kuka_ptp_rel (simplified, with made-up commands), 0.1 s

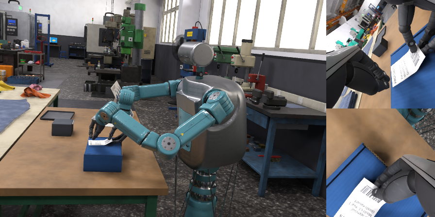R joints 90 11 -82 93 72 -96 -93, 512 -22 101, 69 -9 -72, -71 9 -70, 0, tips 15 40 124, 21 53 125, 4 54 126. L joints 61 16 -33 82 71 -71 -45, 599 28 130, 23 -26 -94, -17 94 -30, 0, tips 14 -39 124, 21 -48 125, 4 -49 125. Torso joints 245. Base. Camera 713 1450 577, -29 -94 -20, -96 27 9

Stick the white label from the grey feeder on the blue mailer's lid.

R: PTP_REL {A1 0.02, A2 -0.05, A3 -0.01, A4 0.00, A5 0.00, A6 -0.02, A7 0.04}
R: GRIP(0.5)
L: PTP_REL {A1 -0.53, A2 0.79, A3 0.35, A4 0.78, A5 0.77, A6 -0.43, A7 -0.57}
